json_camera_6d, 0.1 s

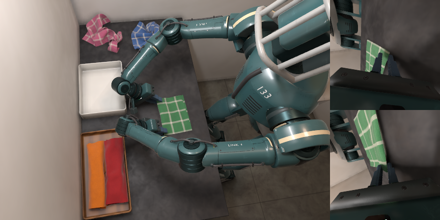R -33 -43 1159, 68 25 69, -72 38 58, 16. L -11 93 1099, 66 16 73, -73 38 57, 17. Camera 1063, 6 -42 -91
{"right": {"position": [-0.033, -0.043, 1.159], "rotation": [0.118, 0.889, -0.441, -0.722, 0.382, 0.577], "gripper": 0.016}, "left": {"position": [-0.011, 0.093, 1.099], "rotation": [0.191, 0.910, -0.368, -0.725, 0.383, 0.572], "gripper": 0.017}}

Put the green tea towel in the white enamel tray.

{"right": {"position": [-0.041, -0.043, 1.156], "rotation": [0.120, 0.888, -0.443, -0.740, 0.377, 0.557], "gripper": 0.016}, "left": {"position": [-0.019, 0.094, 1.095], "rotation": [0.190, 0.910, -0.368, -0.743, 0.378, 0.551], "gripper": 0.017}}
